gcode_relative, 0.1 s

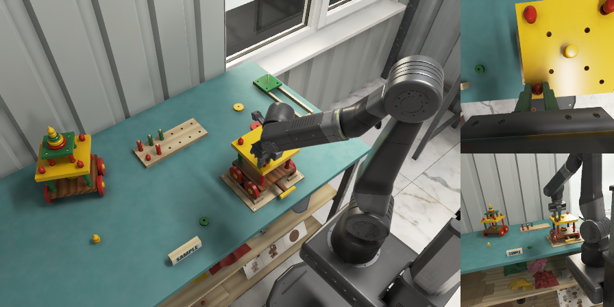R 402 76 197, 18 -1 -98, -6 -100 0, 19. Base. Camera -104 663 1131, 49 -43 -76, -66 -75 0

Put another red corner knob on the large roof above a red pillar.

G91 G1 X0.3 Y0.4 Z0.2 A0.0 B0.0 C0.0 S32.2
